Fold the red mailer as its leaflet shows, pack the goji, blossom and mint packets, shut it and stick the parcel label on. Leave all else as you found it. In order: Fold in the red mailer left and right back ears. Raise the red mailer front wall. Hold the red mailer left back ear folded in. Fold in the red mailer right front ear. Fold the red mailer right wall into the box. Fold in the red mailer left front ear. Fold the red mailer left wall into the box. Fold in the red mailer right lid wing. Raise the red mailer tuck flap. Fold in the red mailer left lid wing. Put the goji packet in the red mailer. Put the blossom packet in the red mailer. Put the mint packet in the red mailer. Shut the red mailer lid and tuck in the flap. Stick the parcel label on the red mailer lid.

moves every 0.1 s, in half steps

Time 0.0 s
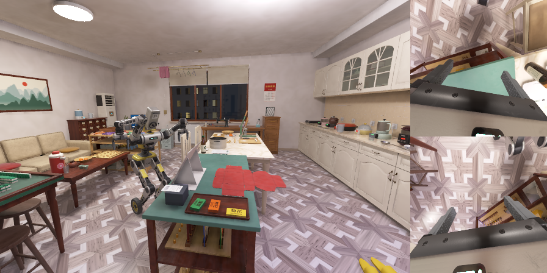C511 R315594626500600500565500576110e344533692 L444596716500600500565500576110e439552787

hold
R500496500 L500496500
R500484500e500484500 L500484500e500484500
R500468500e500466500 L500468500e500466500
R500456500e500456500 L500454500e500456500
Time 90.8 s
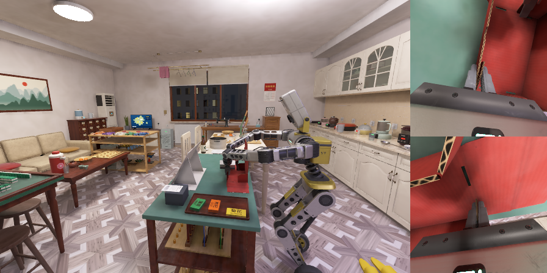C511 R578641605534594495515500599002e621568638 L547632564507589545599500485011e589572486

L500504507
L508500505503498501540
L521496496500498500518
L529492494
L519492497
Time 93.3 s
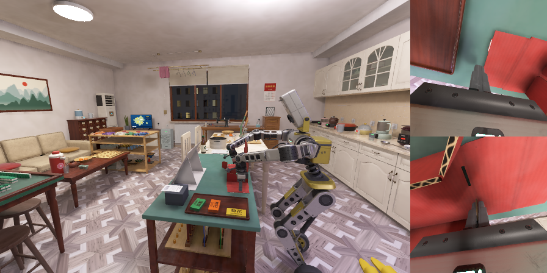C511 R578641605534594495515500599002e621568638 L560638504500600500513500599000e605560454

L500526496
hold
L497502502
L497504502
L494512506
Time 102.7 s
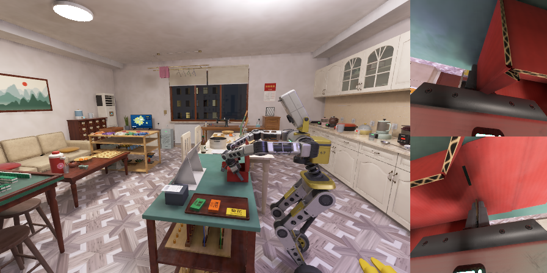C511 R578641605533594494514502599002e622568639 L572636547554584491514501599009e587565502

L502506499
L503514501
L504522500
L506528499
R506526501 L507534500
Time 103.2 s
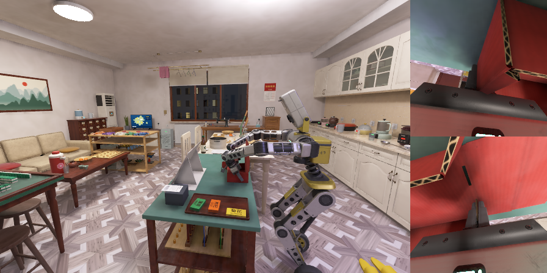C511 R578641605533594495514500599002e621568638 L572637547554584493514500599009e587566501

L509542499
L509548499
L511552498
L511554498
L511550498
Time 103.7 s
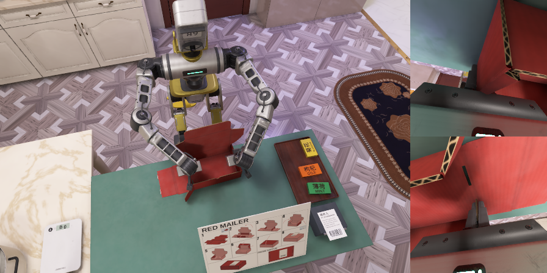C559 R471790376491594532404500473002e424718403 L527787394486584552404500474009e563716426

R501506494502500500500 L501504494502500500500
hold
hold
R498506502 L498506502
hold
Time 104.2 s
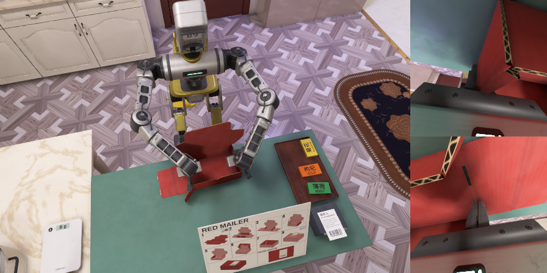C559 R471790375491594532404500473002e424718403 L527787393486585551404500473009e563715426

hold
L498510510509500503500
L497516521513500504500
L497518523
L499518520515502504500
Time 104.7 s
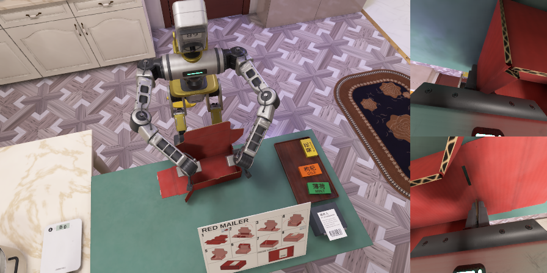C559 R471790376491594532404500473002e424718403 L527787394485585551404499473009e564715427

hold
hold
L500502516
L500488514
L502486512
L499490506
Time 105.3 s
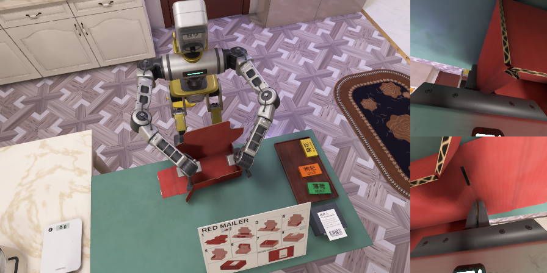C559 R471790376492594534404501473002e424718403 L527786395485583553404500472009e564715427

hold
hold
hold
L499504506507500503490
L499510506507498503510
L499508504507500503506
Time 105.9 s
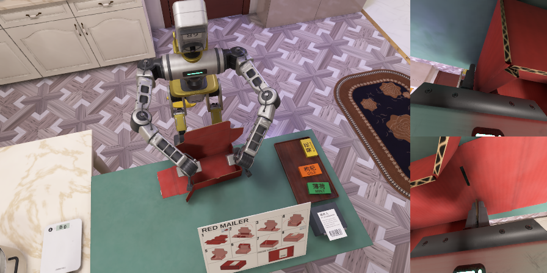C559 R471790376491594532404500473002e424718403 L527786396484583554404500471019e564715427

hold
L503498491506500501500
L507492483504500501485
L507494483
L502494488
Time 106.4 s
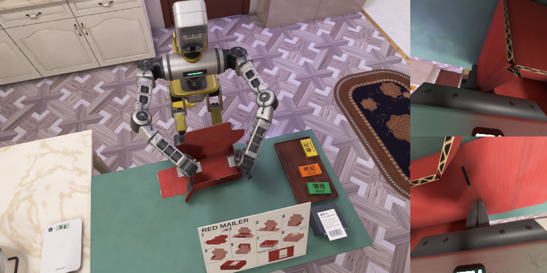C559 R472790375492594533403501474002e424718403 L527785393485582556404500473009e562716426

L501496492
hold
hold
hold
L499506496
L499514496
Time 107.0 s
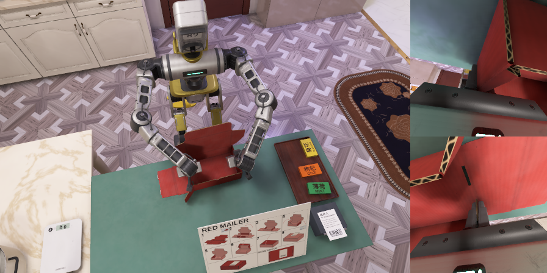C559 R471790375492594532403500474002e424718403 L527786393485582556404500474009e561717426

L502518498
L500524500
L500530500
L500536502
L500542502
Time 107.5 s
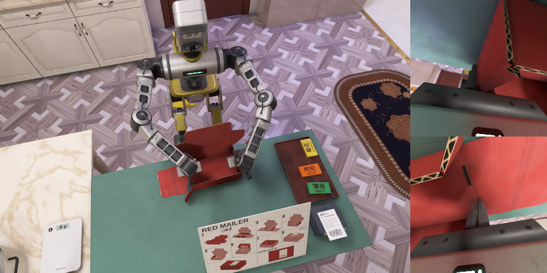C559 R471790375492594532403500474002e424718403 L527786393485582555404500474009e561717425

L500546502
L500550502
L501552504
L499552504
hold
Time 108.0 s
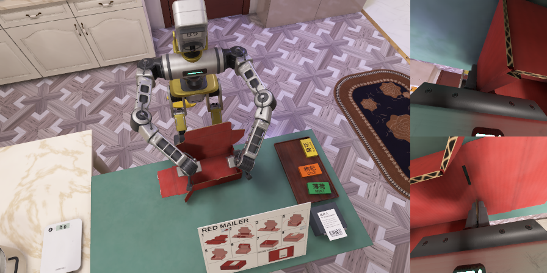C559 R471790375492595531403500474002e424718403 L527786393485582555403500474009e560718425

hold
hold
R497506507504500501522 L501540494504498501500
R495500507504502501530 L504534485504500501500
R499470492 L504532487504500501500
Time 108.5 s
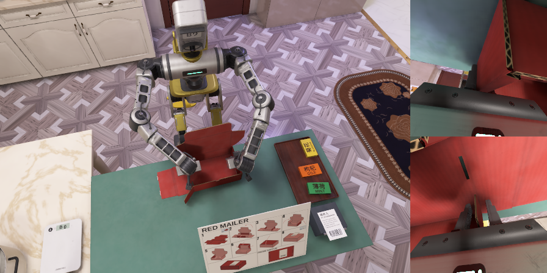C559 R470790377492594533403500475032e423718403 L527787391485582555403500474009e558718425

R506434473500500500497
R510408472483494495500
R507406477468484489495
R505436465467464485500
R508474448476444486496
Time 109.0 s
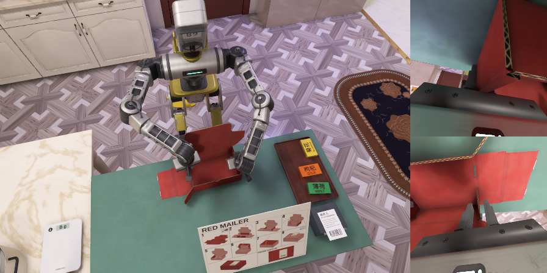C559 R472769370496599514408501462024e417705404 L527787391485582555403500474009e558719424

R511496438482434489500
R513500437484432488496
R513500439484432488500
R513500439484432488495
R513502439484432488500
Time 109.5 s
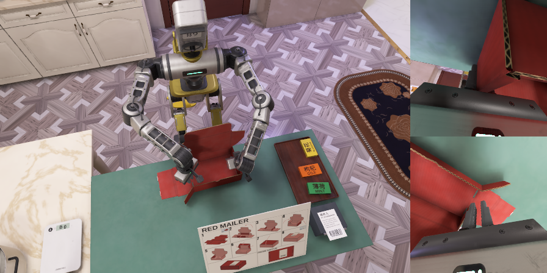C559 R475767355504600497448500415011e419707404 L527787391485582555403500474009e558719424

R513502439482430489497
R513500441482430489500
R514502443484432488500
R516520447484438488500
R517546455486446490500
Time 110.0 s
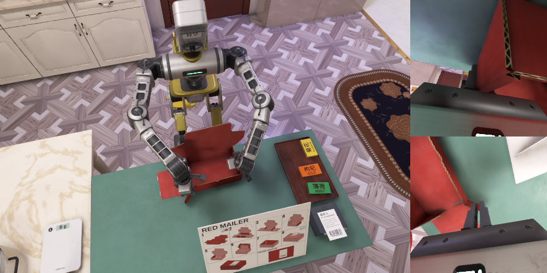C559 R479769339522597489512486402007e423712403 L527787391485582555403500475009e558719424

R516582473493466495500
R511602490497488496505
R487574496502498486500
R459530494508500472512
R447506496511500466500
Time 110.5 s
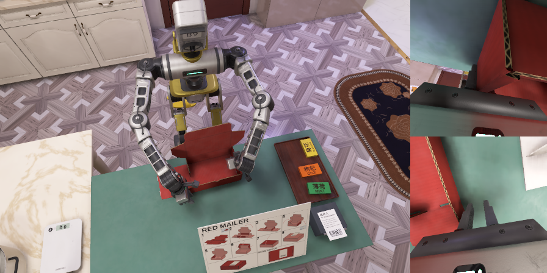C559 R476784337534593491520484403024e422724404 L527787391485582555403500475009e558719424

R452502501513500468522
R461502508515496479500
R470508513516494496524
R482516517519492503500
R493520519521490507500
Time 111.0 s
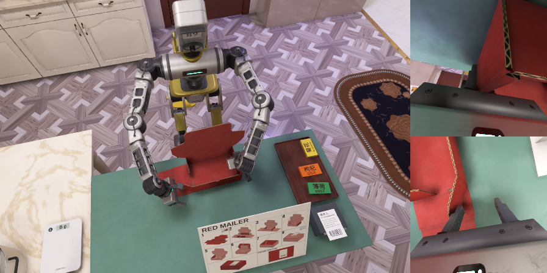C559 R466786341547588507523496403069e416728405 L527787391486582555403500475009e558719424

R509512529515492504500
R518500538
R527492542
R547486543e464482503
R566486534
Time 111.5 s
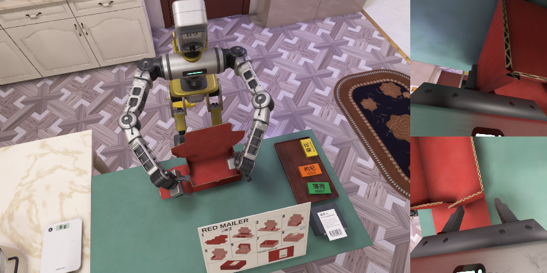C559 R474784353546588512525500403069e410726405 L527787391485582555403500475009e558719424

R577490514
R579496502502500500460
R571502503
R554506506500500500460
R529506502500500500479
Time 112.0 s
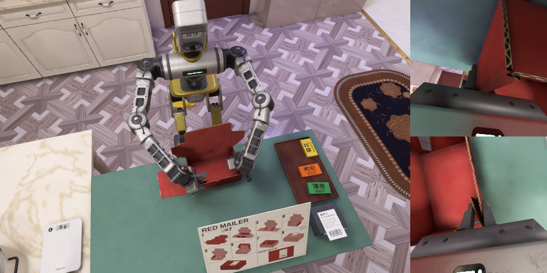C559 R490782354545589511524499403011e420725404 L528787391486582556403500476009e558718424

R515506506
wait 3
R512506510502498500530
R510504515
R503502518502498500539
R489496522
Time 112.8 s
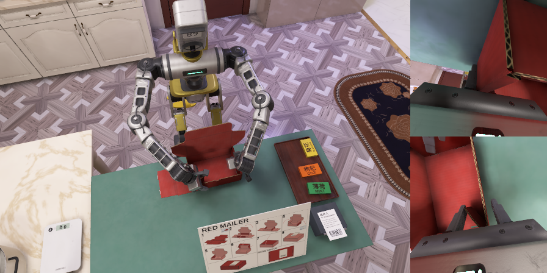C559 R491782357545588512525500403058e419725404 L528787391486582556403500476009e558719424

R490492528
R494490515
R499478504
R500448500502498500497
R491434495504508501500
